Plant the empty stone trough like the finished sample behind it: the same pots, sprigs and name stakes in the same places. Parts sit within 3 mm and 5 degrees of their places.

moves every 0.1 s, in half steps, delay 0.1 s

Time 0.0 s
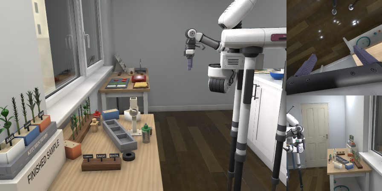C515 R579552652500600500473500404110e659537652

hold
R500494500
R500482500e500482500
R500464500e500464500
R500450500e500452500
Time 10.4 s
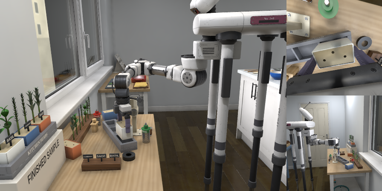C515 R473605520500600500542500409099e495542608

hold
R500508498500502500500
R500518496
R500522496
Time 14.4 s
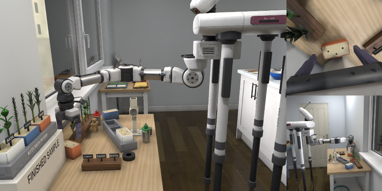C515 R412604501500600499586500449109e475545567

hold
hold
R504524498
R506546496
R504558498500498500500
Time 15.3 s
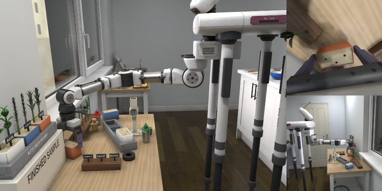C515 R412617501500600499586500450109e475552566

hold
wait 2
R500500500500500500460
R500500500500500500460
R500500500500500500460
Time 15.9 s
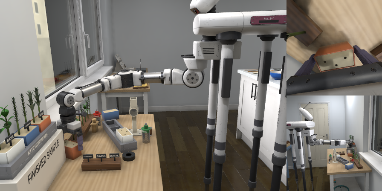C515 R412619501499600499586500450109e475552566

hold
R500500500500500500460
R500500500500500500490
R500500500500500500490
R500500500500500500490
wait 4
R500488500
R500474500
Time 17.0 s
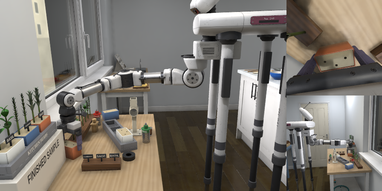C515 R412619501500600499586500450100e475552566

R500454500
R502442500500498500500
R510444508500486500500
R519454515500468500500
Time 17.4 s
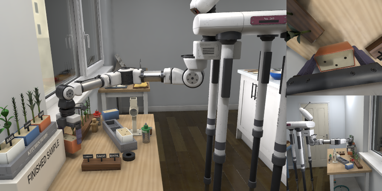C515 R413609501499600499587500451100e475549567

R533464531500446500500e514476551
R546468544500426500500e519480567
R553476558500416500500e528486581
R553484566500412500500e530490579
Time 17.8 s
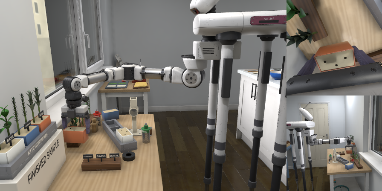C515 R420602508499600499600501492100e478544576

R551494574500412498500e536496580
R548492580500412500500e542498582
R546498588500414500500e550502586
R544500592502416500500e554504582
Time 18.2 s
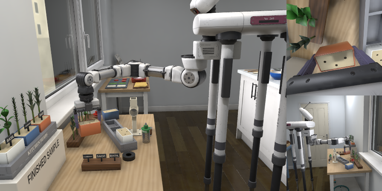C515 R431601524499600499585502553100e486543594

R540502594502416500500e558506577
R538504594500416498500e561508573
R534504595500418498500e563504567
R532504595500416500500e565502561
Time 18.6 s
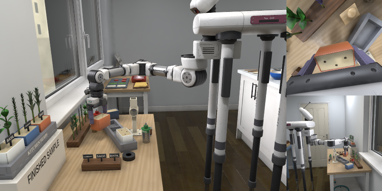C515 R439602544499600499539501592100e498544610

R532504593502414500500e567502557
R530504587502416500500e564508551
R525504573500428500500e556506539
R518508553500444500500e541504528
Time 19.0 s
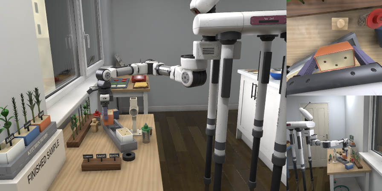C515 R446602562499600500480500598100e512545623

R511512532502464498500
R505510514502482500500
hold
hold
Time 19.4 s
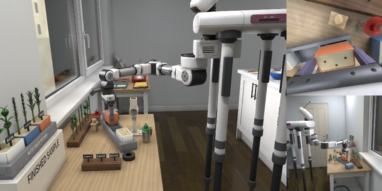C515 R448605568499600500459500591100e518547627

hold
hold
R502508500
R504518500
R502522500
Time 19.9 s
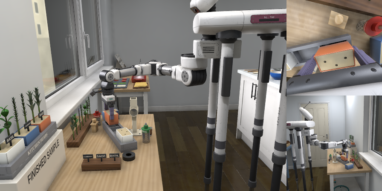C515 R448607568499600500459499591100e518547627

R500518500
R500522500
R500528500
R500526500
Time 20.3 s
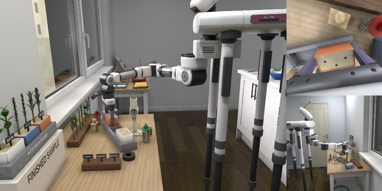C515 R448612568499600500459499591100e518550627

R500518500
R502510500
hold
hold
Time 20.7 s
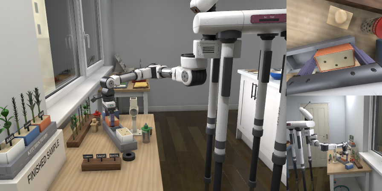C515 R448615568499600500459500591100e518552627

R500502500500500500500
R500502500500500500510
hold
hold
hold
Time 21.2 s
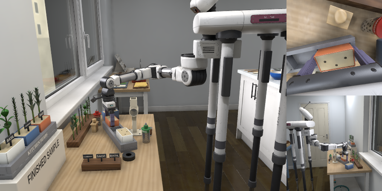C515 R448615568500600500459500591100e518552627

hold
hold
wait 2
R500492500
R500480500
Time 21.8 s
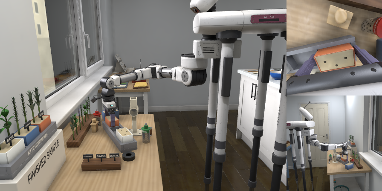C515 R448615568499600500459500591110e518552627

R500464500e498476500
R500452502500502500470e498470504
R498450506500516500500e500472502
R495456512500536500500e504480504
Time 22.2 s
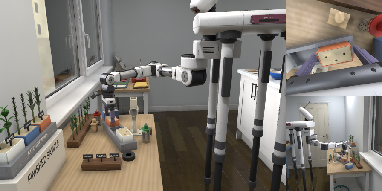C515 R448609568499600500459500591110e518548627

R491464522500560500500e508482504
R489472529498580502500e510486506
R488482535500592502500e510490506
R486486537500594502500e510492506
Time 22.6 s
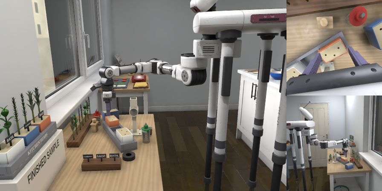C515 R447601573499600500498500600080e520545628

R486488541502596504500e508488504
R486490543502596504500e508488504
R486494543504594504500e508486504
R486494545504594504500e504490502
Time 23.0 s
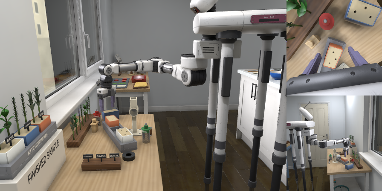C515 R444598581497600502563500578080e522542629

R486494547506594504500e504488502
R488496549508594504500e498488498
R488498551512592501500e492486494
R488498553512592499500e486486491
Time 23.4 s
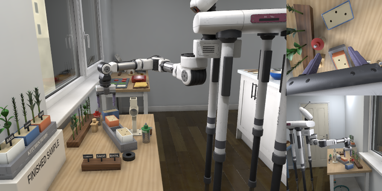C515 R441597591498600508598501521080e522540629

R488496555514590497500e479484487
R490498554516590495500e473488483
R490502554518588491500e467496479
R492508554519584487500e459500474
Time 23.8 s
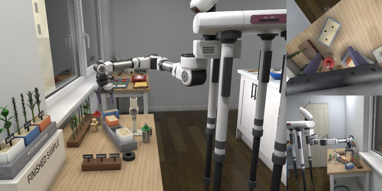C515 R439596602508598516590500457080e518537626

R494518548519574483500e452490466
R496526538517562481500e448486460
R499528524513540485500
R500526510508520492500
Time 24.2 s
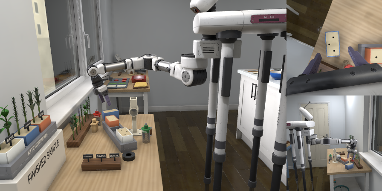C515 R438600612529594518554500416080e509536620

R500518502502506496500
R500508500500502498500
hold
hold
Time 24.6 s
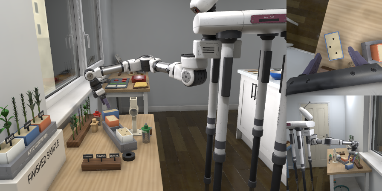C515 R438604613535592518546500411080e506538617

R502522502
R506544504
R504556504
R502554502e498526500
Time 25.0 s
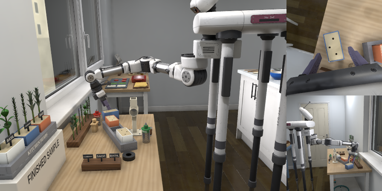C515 R438608614535592518546500411080e506540618

R500544500e498518498
R500532500e498514498
Re498504498
R500506500500502500500
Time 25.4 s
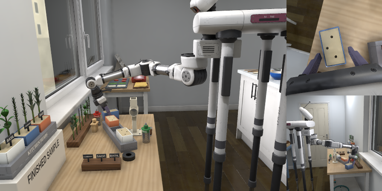C515 R438617614535592518546500411080e505545618

hold
hold
R500500500500500500460
R500498500500500500460
R500498500500500500460
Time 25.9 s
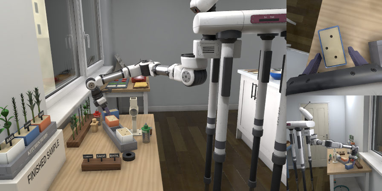C515 R438618614535592518545500411080e505545617

hold
R500500500500500500460
R500500500500500500460
R500500500500500500490
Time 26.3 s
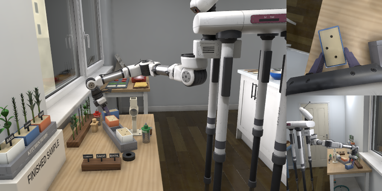C515 R438618614535592518545500411056e505545617

R500500500500500500490
R500500500500500500490
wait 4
R500490500
R500476500
R500456500
R502442498
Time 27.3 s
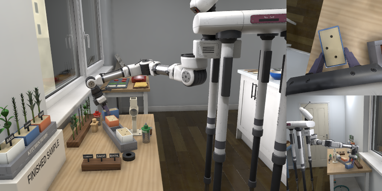C515 R438615614535592518545500411056e505544618

R505436488500512500500
R513436471500526500500e502454498
R522442447500542500500e506446498
R530448423500556498500e510470504
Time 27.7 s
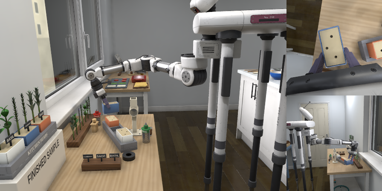C515 R440602610537592513534500406056e507537618

R534460406500562498500e514492509
R531470400500564498500e514494509
R531480394498566500500e517492511
R531486392498566500500
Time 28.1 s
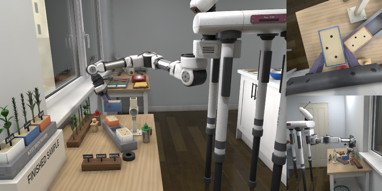C515 R447595590539592496490500400056e509533620

R531492392498564498500
R529496393498564498500e517498511
R529500393498566500500e519492511
R529504397498566500500e523488513
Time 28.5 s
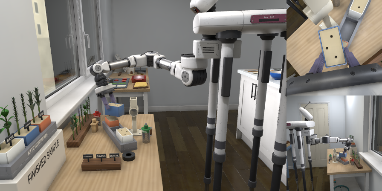C515 R453593568533592479446500416056e513532622

R530512409498566500500
R527518425498562498500
R522530451498550498500
R515538473498536500500
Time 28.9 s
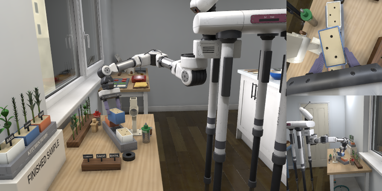C515 R459596551521592466415500448056e518530625

R508540490498520500500
R502532496500508500500e500510502
R500518500500502500500e500500500
R500506500
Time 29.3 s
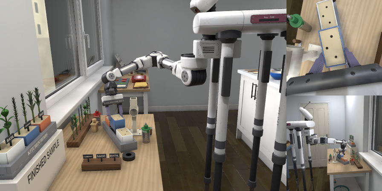C515 R460604548516592463409500459056e519532626

hold
hold
R502506500500502500500
R504514500
R502518500
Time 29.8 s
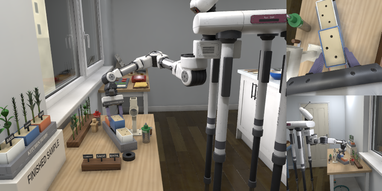C515 R460605548516592463409499460056e519532626

R500520500
R500524500
R500528500
R500526500
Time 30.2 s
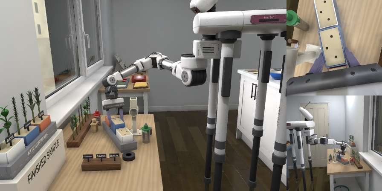C515 R461610548516592463408499460056e519535626

R500520500
hold
hold
hold
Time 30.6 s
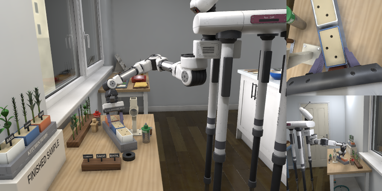C515 R461614548516592463408500460056e518537626

R500500500500500500514
hold
hold
hold
hold
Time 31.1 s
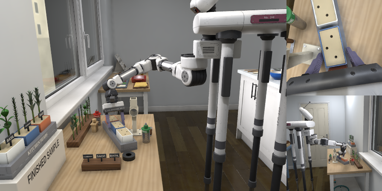C515 R461614548516592463408500460070e518537626

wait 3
R500488500
R502476500
R502464500e508476502
R500458498500500500460e504472498
